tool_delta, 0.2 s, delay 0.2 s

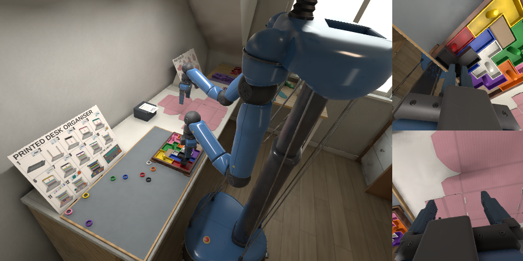R 9 729 1283, 0 100 0, 40 0 92, 94. L 49 765 781, 0 100 0, -24 0 97, 13. Base. Camera 869, 8 61 79, 99 -12 0

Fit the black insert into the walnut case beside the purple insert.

R500500500 L432575499500500501487 B500500500
